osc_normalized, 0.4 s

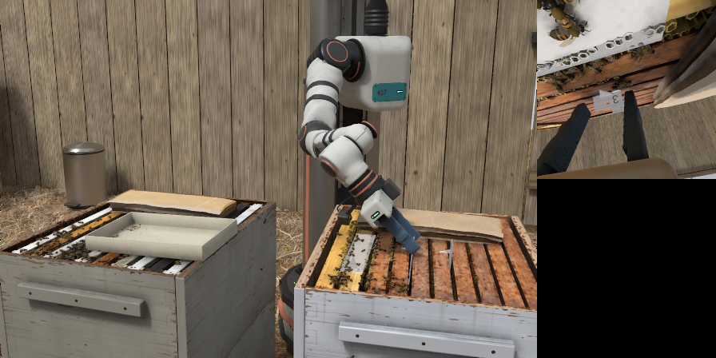R 570 -283 614, 46 53 -71, -76 65 0, 57. Camera 1416 -1017 987, -87 43 -23, 45 90 0

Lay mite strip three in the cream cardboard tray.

[-0.001, 0.000, -0.004, 0.003, 0.001, 0.001, 0.38]
